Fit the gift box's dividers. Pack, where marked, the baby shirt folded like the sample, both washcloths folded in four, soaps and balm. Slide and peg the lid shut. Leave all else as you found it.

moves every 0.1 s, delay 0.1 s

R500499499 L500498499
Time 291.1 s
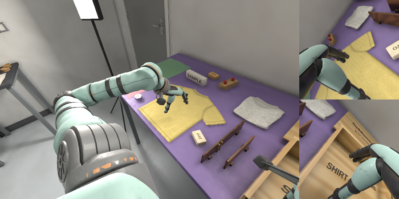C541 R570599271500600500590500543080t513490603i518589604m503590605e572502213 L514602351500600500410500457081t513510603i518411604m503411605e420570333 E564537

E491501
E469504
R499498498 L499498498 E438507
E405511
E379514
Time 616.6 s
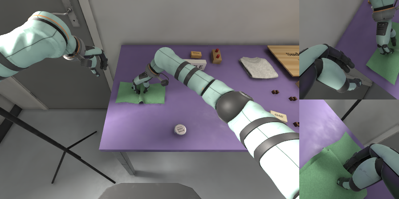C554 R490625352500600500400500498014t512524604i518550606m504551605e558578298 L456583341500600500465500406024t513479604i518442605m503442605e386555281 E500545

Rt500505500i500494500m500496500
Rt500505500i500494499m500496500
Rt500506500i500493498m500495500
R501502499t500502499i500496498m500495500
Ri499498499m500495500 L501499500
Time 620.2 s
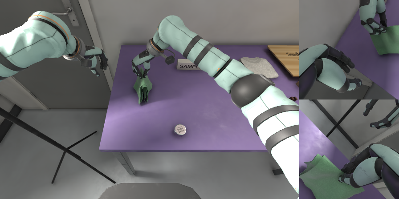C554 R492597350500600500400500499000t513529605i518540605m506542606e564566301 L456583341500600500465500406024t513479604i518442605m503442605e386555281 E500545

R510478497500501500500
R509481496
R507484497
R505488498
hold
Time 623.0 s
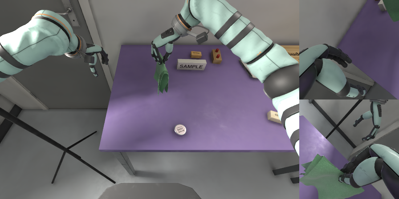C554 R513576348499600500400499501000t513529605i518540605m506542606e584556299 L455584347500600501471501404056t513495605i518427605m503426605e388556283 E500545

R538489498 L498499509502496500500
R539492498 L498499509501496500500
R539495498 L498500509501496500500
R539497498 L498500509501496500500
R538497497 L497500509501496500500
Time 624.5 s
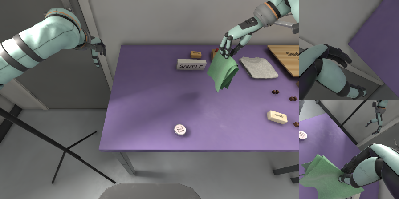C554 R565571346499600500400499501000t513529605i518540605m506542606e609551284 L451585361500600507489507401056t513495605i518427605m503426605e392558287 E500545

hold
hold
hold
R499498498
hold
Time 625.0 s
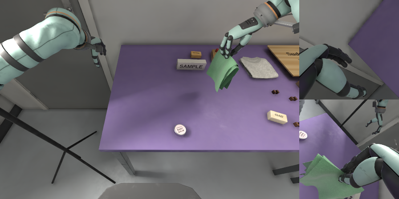C554 R565571346500600500400500501000t513529605i518540605m506542606e609551284 L451585361500600507489507401056t513495605i518427605m503426605e393558287 E500545

hold
hold
hold
hold
hold
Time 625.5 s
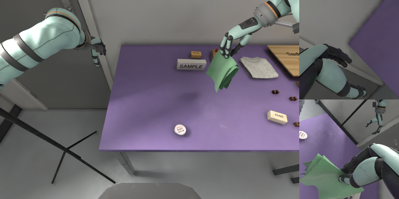C554 R565571346500600500400500501000t513529605i518540605m506542606e609551284 L451585361500600507489507401056t513495605i518427605m503426605e393558287 E500545

B500499500
B501494500
B503486500
L503499499500500500500 B505477500
L505499500 B507468500
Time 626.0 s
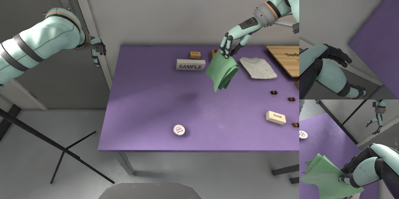C554 R566570347500600500400500501000t513529605i518540605m506542606e613551285 L452585361501600507489507401056t513495605i518427605m503426605e396558288 E500545

B509461500
B510455500
B511449499
B512443499
B514439500
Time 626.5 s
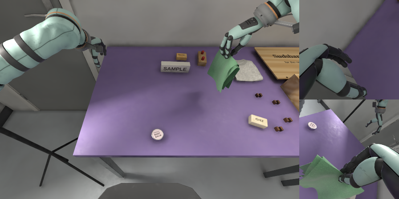C554 R565570346500600500400500501000t513529605i518540605m506542606e613551285 L451586361501600507489507401056t513495605i518427605m503426605e397558288 E500545

B514436500
B514434499
B515433499
B515434500
B514434500
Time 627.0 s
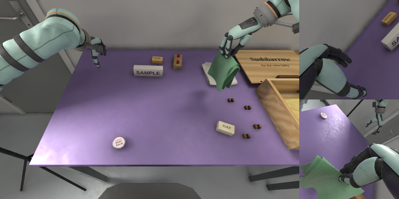C554 R565571346499600500400499501000t513529605i518540605m506542606e613551285 L451585361500600507489507401056t513495605i518427605m503426605e396558288 E500545

B514436499
B513440499
B512445500
B511449500
B510455500
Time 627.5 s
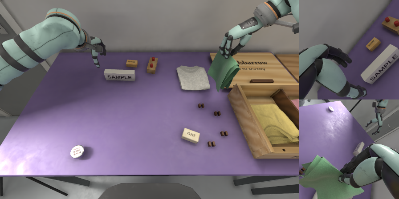C554 R565571346499600500400499501000t513529605i518540605m506542606e611551284 L451585361500600507489507401056t513495605i518427605m503426605e394558287 E500545

B508463500
B507470500
L497498498 B505478500
B503487500
B501495499
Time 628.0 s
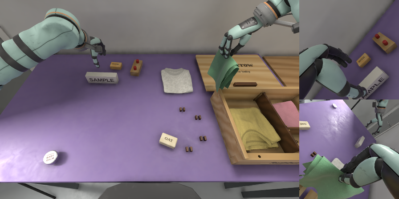C554 R565571346499600500400499501000t513529605i518540605m506542606e608551284 L450585361500600507489507401056t513495605i518427605m503426605e391558286 E500545

hold
hold
hold
hold
hold
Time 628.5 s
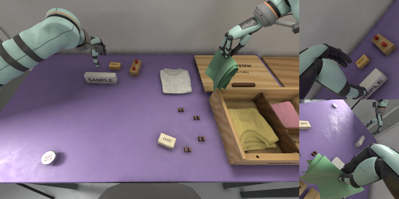C554 R565570346500600500400500501000t513529605i518540605m506542606e610551284 L451585361500600507489507401056t513495605i518427605m503426605e393558287 E500545

hold
hold
hold
hold
hold
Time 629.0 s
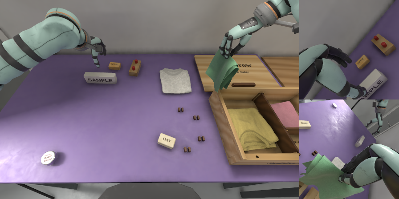C554 R565571346500600500400500501000t513529605i518540605m506542606e609551284 L451585361500600507489507401056t513495605i518427605m503426605e393558287 E500545

hold
hold
hold
hold
hold
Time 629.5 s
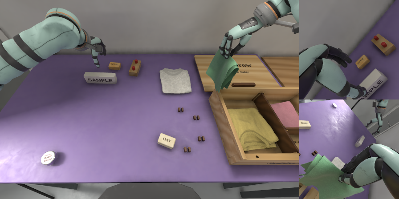C554 R565571346499600500400499501000t513529605i518540605m506542606e609551284 L451585361500600507489507401056t513495605i518427605m503426605e393558287 E500545

hold
hold
hold
hold
hold
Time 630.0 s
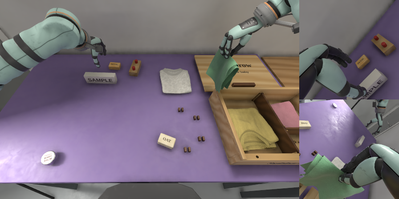C554 R565571346499600500400499501000t513529605i518540605m506542606e609551284 L451585361500600507489507401056t513495605i518427605m503426605e393558287 E500545

hold
hold
hold
hold
hold
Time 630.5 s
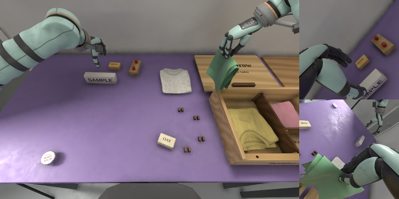C554 R565571346499600500400500501000t513529605i518540605m506542606e609551284 L451585361500600507489507401056t513495605i518427605m503426605e393558287 E500545

hold
hold
hold
hold
hold
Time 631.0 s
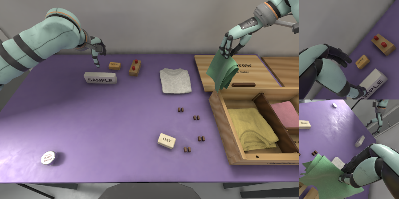C554 R565571346500600500400500501000t513529605i518540605m506542606e609551284 L451585361500600507489507401056t513495605i518427605m503426605e393558287 E500545

hold
L500501504
L500504510501500500500
L500507517
L500510522502500500500
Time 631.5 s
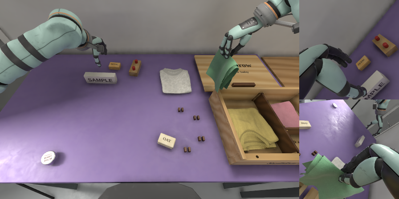C554 R565571346500600500400500501000t513529605i518540605m506542606e609551284 L451588366500600507489507401056t513495605i518427605m503426605e395560289 E500545

L500511526503499500500
L501513528
L501514529503500500500
L501514529503500500500
L501514529503499499500
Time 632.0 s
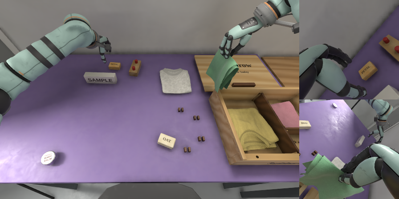C554 R565571346500600500400500501000t513529605i518540605m506542606e609551284 L452595382501599511490511401056t513495605i518427605m503426605e405564294 E500545

L501516528
L500520525502500500500
L500524520
L500525514502500500500
L499523510
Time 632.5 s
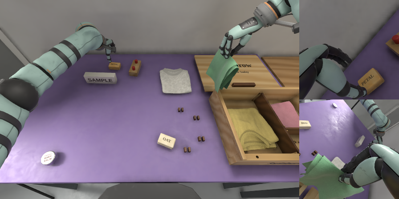C554 R565571346500600500400500501000t513529605i518540605m506542606e609551284 L452608395501599513490513401056t513495605i518427605m503426605e418567298 E500545

L499519506
L499513503
L499506501
hold
hold
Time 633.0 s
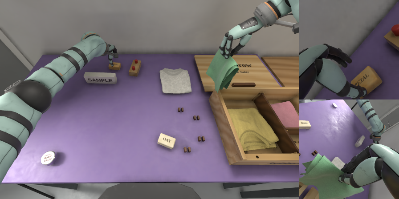C554 R565571346499600500400499501000t513529605i518540605m506542606e609551284 L452614398501599514490514401056t513495605i518427605m503426605e423569299 E500545

hold
L500504498
L499510498
L499513497
L499513497
L499512498
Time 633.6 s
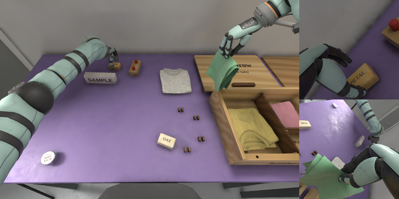C554 R565571346499600500400499501000t513529605i518540605m506542606e609551284 L452620398501599514490514401056t513495605i518427605m503426605e424571299 E500545

L498511498
L499506497
hold
hold
hold
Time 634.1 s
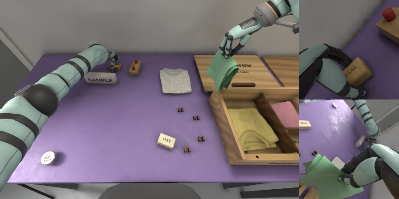C554 R565571346499600500400499501000t513529605i518540605m506542606e609551284 L452624398501599514490514401056t513495605i518427605m503426605e426573299 E500545

hold
hold
L500497497
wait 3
Lt500495500i500506500m500505500
hold
Lt500495500i500506500
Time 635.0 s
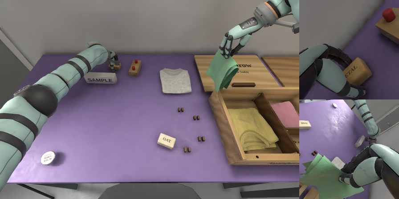C554 R565571346499600500400499501000t513529605i518540605m506542606e609551284 L452624397501599514490514401052t513493605i518429605m503428605e425573299 E500545

Lt500496500i500505500m500505500
Lt500496500i500505500m500505500
Lt500496500i500505500
Lt500496500i500505500m500505500
Lt500496500i500504500m500505500
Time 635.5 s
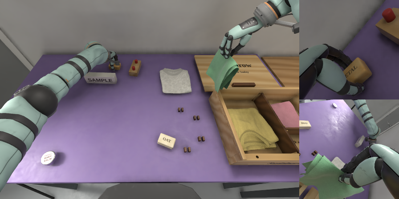C554 R565571346499600500400499501000t513529605i518540605m506542606e609551284 L452624397501599514490514401038t513487605i518437605m503435605e425573299 E500545

Lt500496500i500499500
Lt500501500m500505500
Lt500494499i500504500m500501500
Lt500488498i500508499m500503499
Lt501481497i500512498m501504499
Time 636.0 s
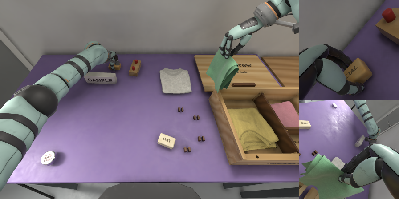C554 R565571346499600500400499501000t513529605i518540605m506542606e609551284 L452624397501599514490514401035t513486605i518439605m503438605e425573299 E500545

Lt501483497i499510498
Lt501482496i499512497m500507498
Lt501483496m500507498
hold
hold
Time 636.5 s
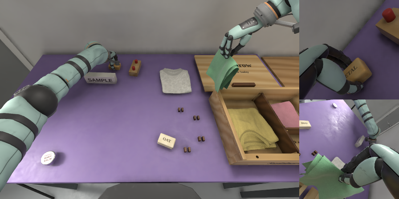C554 R565571346499600500400499501000t513529605i518540605m506542606e609551284 L452624397501599514490514401033t513485604i518439605m503439605e425573299 E500545

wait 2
L499492497
L499484497501500500500
L499475497
L499469496
L500465493500502500500
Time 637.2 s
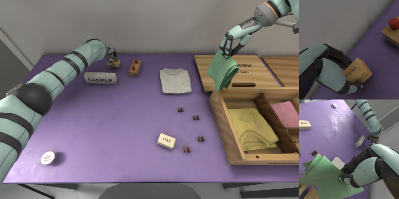C554 R565571346499600500400499501000t513529605i518540605m506542606e609551284 L452615397501599515490515402033t513485604i518439605m503439605e421570298 E500545

L501462489500504500500e484486499
L502465481500508500500e477488496
L503470474500513500500
L504473470499515500500
L504475468499516500500
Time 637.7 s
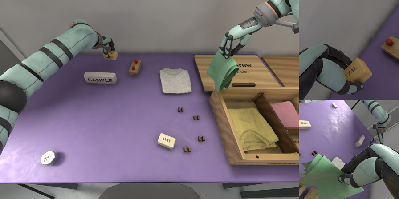C554 R565570346499600500400499501000t513529605i518540605m506542606e609551284 L453597386503599514473515405033t513485604i518439605m503439605e407565295 E500545

L505476467499517499500
L505478467499517499500
L506483466500518500500
L508487464500519500500
L509493463499518500500
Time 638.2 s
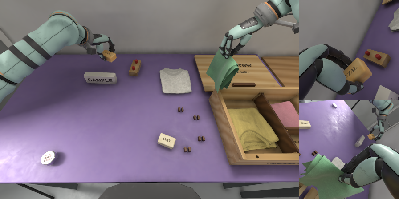C554 R565570346499600500400499501000t513529605i518540605m506542606e609551284 L457588368507599513443515419033t513485604i518439605m503439605e395563288 E500545

L509496464499518499500
L509498464499518499500
L510497464499518500500
L510497464499519500500
L510498464499519500500
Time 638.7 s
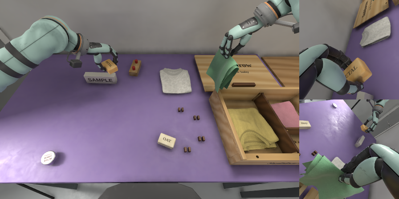C554 R565570346499600500400499501000t513529605i518540605m506542606e609551284 L462587349511599509419514442033t513485604i518439605m503439605e388563282 E500545

L510497463499518500500
L509497463499518499500
L510498464499518499500
L510498465499518500500
L509497467500517500500
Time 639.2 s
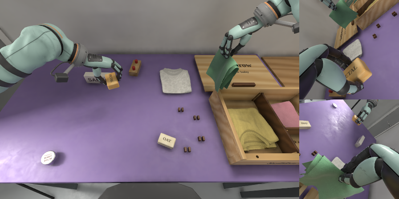C554 R565570346499600500400500501000t513529605i518540605m506542606e609551284 L467586329513599505405514472033t513485604i518439605m503439605e385564278 E500545

L508497471500515500500
L506498477499512500500
L505498483499509499500
L503499490
hold
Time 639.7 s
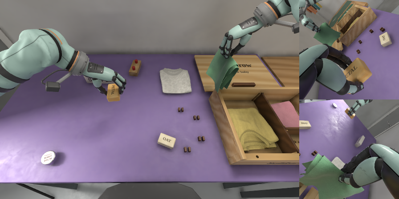C554 R565570346500600500400500501000t513529605i518540605m506542606e609551284 L470585318514599502401514491033t513485604i518439605m503439605e384564277 E500545

hold
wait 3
L500499500
hold
hold
hold
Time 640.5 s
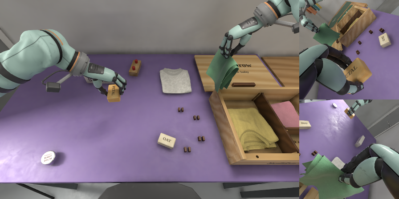C554 R565570346500600500400500501000t513529605i518540605m506542606e609551284 L471586318514599502401514491033t513485604i518439605m503439605e384564277 E500545

B500498500
B498492500
B496483500
L503497498500500501500 B494473500
B491465500
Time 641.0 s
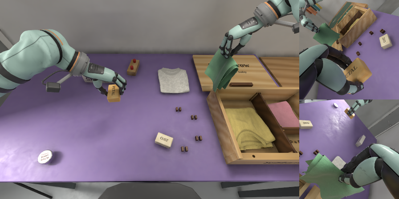C554 R566570346500600500400500501000t513529605i518540605m506542606e612551283 L471586318514599502401514491033t513485604i518439605m503439605e386564277 E500545

B489458500
B488451500
B487445501
B486440501
B485437500
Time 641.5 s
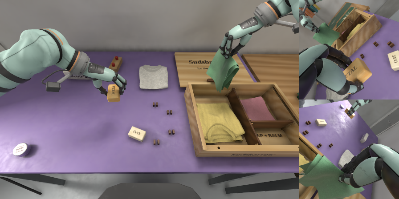C554 R566570346500600500400500501000t513529605i518540605m506542606e610551284 L471586318514599502401514491033t513485604i518439605m503439605e385564277 E500545

B485435500
B484434500
B484434500
B485437501
B486439501
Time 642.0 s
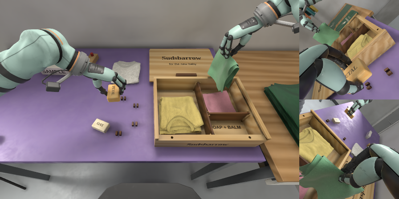C554 R565570346499600500400499501000t513529605i518540605m506542606e609551284 L470586319513599502401514491033t513485604i518439605m503439605e383564278 E500545

B486444500
B488449500
B489455500
B491462500
B493471500
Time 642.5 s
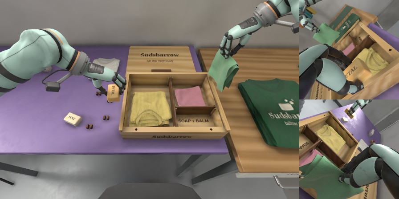C554 R565571347499600500400499501000t513529605i518540605m506542606e608551284 L470586319513599502401513491033t513485604i518439605m503439605e383564278 E500545

B495479500
B497488500
hold
hold
B500500500
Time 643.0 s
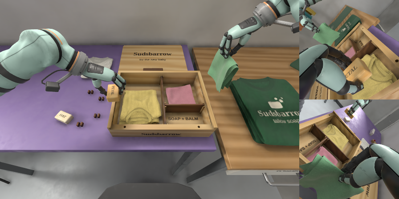C554 R565570347499600500400499501000t513529605i518540605m506542606e609551284 L470586319514599502401514491033t513485604i518439605m503439605e384564277 E500545

hold
hold
hold
hold
hold
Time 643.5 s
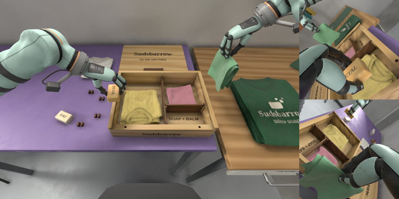C554 R565571346499600500400499501000t513529605i518540605m506542606e609551284 L470586319513599502401514491033t513485604i518439605m503439605e384564277 E500545

hold
hold
hold
hold
hold
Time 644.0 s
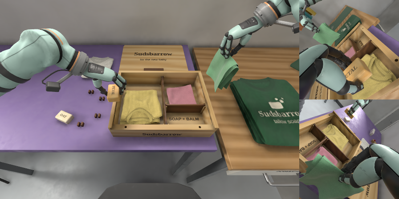C554 R565570346499600500400499501000t513529605i518540605m506542606e609551284 L470586318514599502401514491033t513485604i518439605m503439605e384564277 E500545

hold
hold
hold
hold
hold
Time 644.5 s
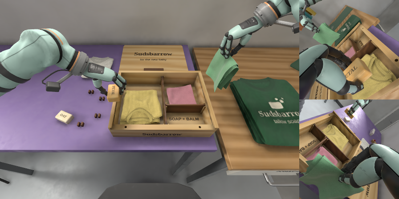C554 R565570346500600500400500501000t513529605i518540605m506542606e609551284 L470586318514599502401514491033t513485604i518439605m503439605e384564277 E500545

hold
hold
hold
hold
hold
